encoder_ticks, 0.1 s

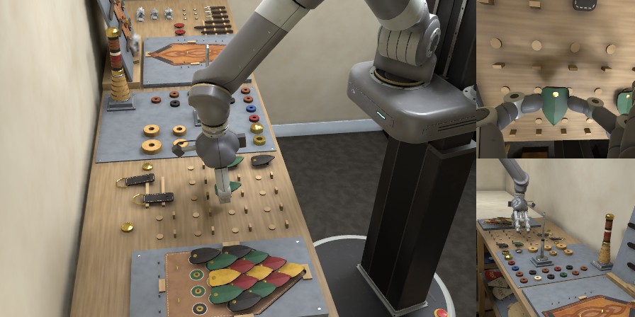R joints -30 44 -33 111 19 48 69, 536 19 57, -10 -4 -99, -22 -97 7, 34, tips 0 -30 158, 30 116 164, 0 27 160, -30 115 164. Torso joints 829. Base. Camera 864 953 861, -30 -75 -59, -93 36 2
1704,2548,1676,3311,2265,2588,2830,34,0,-30,158,30,116,164,0,27,160,-30,115,164,829,0,0,2048

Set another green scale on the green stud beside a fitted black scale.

1661,2581,1674,3243,2249,2638,2883,30,0,-29,158,30,116,164,0,25,159,-30,115,164,829,0,0,2048
